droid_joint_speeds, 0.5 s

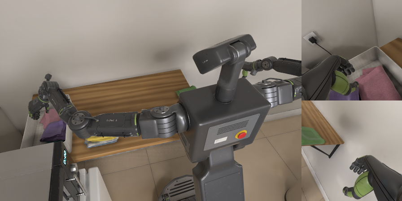R joints 58 99 -75 117 95 -23 -11, 417 -385 1001, 21 9 -97, 89 40 23, 53, tips 15 13 125, 21 81 125, 4 80 125, -12 81 122, -28 83 110. L joints 68 70 -60 51 47 -69 74, 481 745 1017, 19 0 -98, -6 -100 -2, 29, tips 15 -25 124, 21 -69 125, 4 -69 125, -12 -70 122, -28 -71 109. Torso joints 478. Base. Camera -444 397 1863, 68 -19 -71, -29 -96 -3

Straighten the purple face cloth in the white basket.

[0.00, 0.00, 0.00, 0.00, 0.00, 0.00, 0.00, 0.45, 0.000, 0.000, 0.000, 0.000, 0.000, 0.000, 0.000, 0.000, 0.000, 0.000, 0.000, 0.000, 0.000, 0.000, 0.000, -0.08, -0.14, 0.00, -0.28, 0.04, 0.11, -0.11, 0.70, 0.000, 0.000, 0.000, 0.000, 0.000, 0.000, 0.000, 0.000, 0.000, 0.000, 0.000, 0.000, 0.000, 0.000, 0.000, 0.000, 0.000, 0.000, 0.000]
